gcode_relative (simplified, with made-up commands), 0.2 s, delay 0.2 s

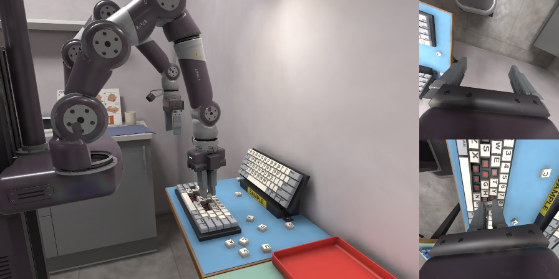R 355 -193 63, 0 0 -100, 100 10 0, 17. L 382 178 177, 0 0 -100, 0 100 0, 94. Base. Camera 67 -816 369, 42 88 -22, 90 -44 -2

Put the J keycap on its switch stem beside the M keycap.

T1 G91 G1 X-1.9 Y0.2 Z-6.8 A0.0 B0.0 C-1.6 S12.9
